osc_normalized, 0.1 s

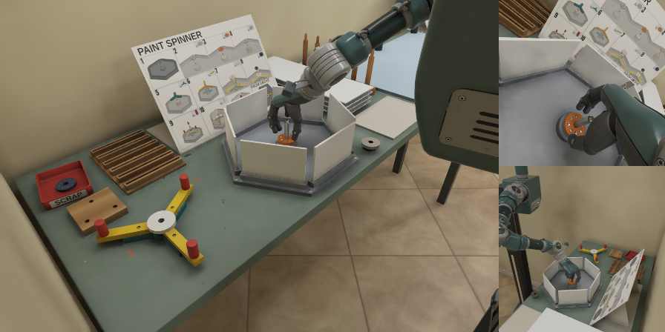R 446 -291 58, -1 2 -100, 97 -24 -1, 45, tips 15 16 125, 24 75 126, 6 77 126, -10 43 56, -22 41 51. Base. Camera 70 386 529, 47 -64 -60, -82 -56 -5

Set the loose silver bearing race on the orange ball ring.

[0.000, -0.003, 0.134, -0.002, -0.013, -0.050, -0.27, 0.000, -0.010, 0.000, 0.000, 0.012, 0.000, 0.000, 0.012, 0.000, 0.000, -0.006, 0.006, 0.000, -0.006, 0.019, 0.000, 0.000, 0.000]
